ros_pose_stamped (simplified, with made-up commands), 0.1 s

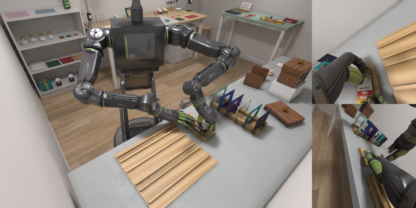R 406 136 -21, 4 23 -97, 13 96 23, 30, tips 56 104 75, 27 144 97, 4 153 102, -18 145 97, -39 120 88. L 515 251 37, -1 0 -100, -74 -67 1, 6, tips 21 -35 124, 23 -59 126, 5 -54 123, -10 -40 59, -21 -41 53. Base. Camera 1058 -85 683, -76 14 -63, 18 98 1
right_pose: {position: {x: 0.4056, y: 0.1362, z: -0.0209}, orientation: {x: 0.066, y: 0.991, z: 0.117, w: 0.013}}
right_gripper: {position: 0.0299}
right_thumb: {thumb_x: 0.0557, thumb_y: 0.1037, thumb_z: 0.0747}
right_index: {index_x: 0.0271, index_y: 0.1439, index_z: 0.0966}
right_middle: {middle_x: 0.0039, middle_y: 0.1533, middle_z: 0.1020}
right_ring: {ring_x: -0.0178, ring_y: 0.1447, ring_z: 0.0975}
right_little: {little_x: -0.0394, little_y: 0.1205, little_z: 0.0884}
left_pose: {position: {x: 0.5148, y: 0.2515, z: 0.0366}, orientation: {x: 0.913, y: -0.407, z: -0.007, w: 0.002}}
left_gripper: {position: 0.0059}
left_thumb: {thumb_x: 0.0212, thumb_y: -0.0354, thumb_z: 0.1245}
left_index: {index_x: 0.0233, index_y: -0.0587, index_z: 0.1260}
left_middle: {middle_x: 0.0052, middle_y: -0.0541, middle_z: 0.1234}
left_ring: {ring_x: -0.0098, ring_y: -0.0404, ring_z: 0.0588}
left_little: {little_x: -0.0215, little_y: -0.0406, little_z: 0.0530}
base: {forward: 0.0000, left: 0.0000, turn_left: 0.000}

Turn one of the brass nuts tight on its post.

right_pose: {position: {x: 0.4054, y: 0.1340, z: -0.0262}, orientation: {x: 0.067, y: 0.992, z: 0.102, w: 0.009}}
right_gripper: {position: 0.0153}
right_thumb: {thumb_x: 0.0558, thumb_y: 0.1041, thumb_z: 0.0750}
right_index: {index_x: 0.0272, index_y: 0.1437, index_z: 0.0967}
right_middle: {middle_x: 0.0044, middle_y: 0.1442, middle_z: 0.1114}
right_ring: {ring_x: -0.0169, ring_y: 0.1436, ring_z: 0.0989}
right_little: {little_x: -0.0399, little_y: 0.1229, little_z: 0.0851}
left_pose: {position: {x: 0.5180, y: 0.2513, z: 0.0363}, orientation: {x: 0.826, y: -0.563, z: -0.005, w: 0.004}}
left_gripper: {position: 0.0000}
left_thumb: {thumb_x: 0.0160, thumb_y: -0.0587, thumb_z: 0.1151}
left_index: {index_x: 0.0215, index_y: -0.0455, index_z: 0.1210}
left_middle: {middle_x: 0.0053, middle_y: -0.0498, middle_z: 0.1213}
left_ring: {ring_x: -0.0098, ring_y: -0.0408, ring_z: 0.0576}
left_little: {little_x: -0.0214, little_y: -0.0412, little_z: 0.0517}
base: {forward: 0.0001, left: 0.0000, turn_left: -0.001}
